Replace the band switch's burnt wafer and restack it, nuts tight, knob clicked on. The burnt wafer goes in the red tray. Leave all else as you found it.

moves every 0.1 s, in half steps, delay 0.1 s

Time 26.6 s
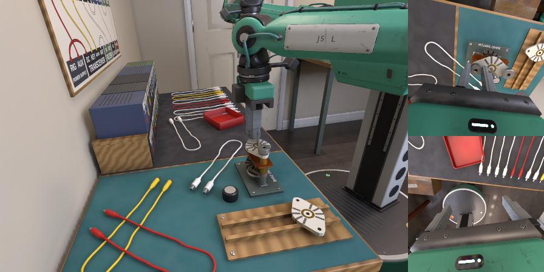C527 R537537468500600500456500590110e532496560 L525564374501600499528499404024e606512329

L503498499498382499500
L503498499497382501500
L503498499497384501500e493496506
L503498499498384499500
L503498499498384499500
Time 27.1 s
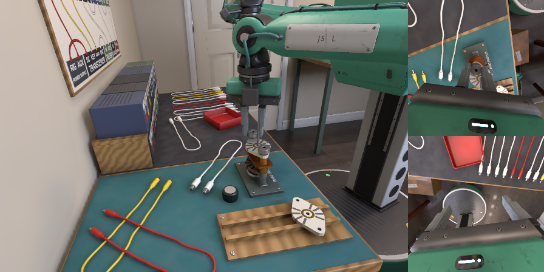C527 R537537468500600500456500590110e532496560 L525564374500600499597499476024e606512329

L503498499498382499500e493496506
L503498499498384499500
L503498499498384499500
L503498499498382499500e499498502
L503498499497384501500
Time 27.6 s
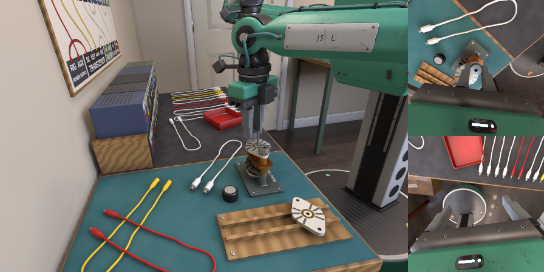C527 R537537468500600500456500590110e532496560 L525564374501600499570500572024e606512329

L503498499497384501500
L503498499497384501500e499496502
L503498499497382501500
L503498499497382501500
L503498499497384501500e497498503
